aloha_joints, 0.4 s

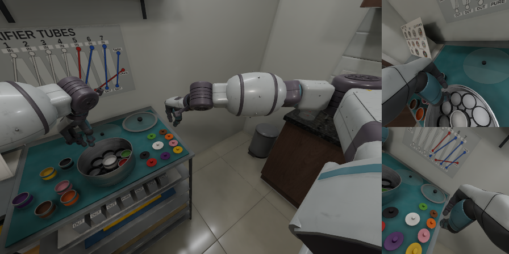R joints 99 78 -80 125 39 -56 63, 693 -359 1000, 24 0 -97, 97 -2 24, 3, tips 21 41 153, 24 75 155, 8 54 93. L joints 118 19 -97 87 64 -97 117, 813 -5 985, -6 -9 -99, -65 -75 11, 3, tips 21 -41 153, 24 -75 155, 9 -54 93. Torso joints 451. Base. Camera 197 -55 1420, 60 -50 -62, -64 -77 0
[2.054, 0.333, -1.685, 1.514, 1.116, -1.701, 2.035, 0.02, 0.021, -0.041, 0.153, 0.024, -0.075, 0.155, 0.009, -0.054, 0.093, 1.727, 1.364, -1.398, 2.176, 0.688, -0.971, 1.102, 0.03, 0.021, 0.041, 0.153, 0.024, 0.075, 0.155, 0.008, 0.054, 0.093, 0.451, 0.000, 0.000, 0.000]

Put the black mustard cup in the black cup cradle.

[2.045, 0.427, -1.700, 1.438, 1.091, -1.612, 1.888, 0.03, 0.021, -0.041, 0.153, 0.024, -0.076, 0.155, 0.009, -0.054, 0.093, 1.724, 1.362, -1.400, 2.174, 0.685, -0.969, 1.103, 0.03, 0.022, 0.041, 0.153, 0.024, 0.076, 0.155, 0.008, 0.054, 0.092, 0.452, 0.000, 0.000, 0.000]
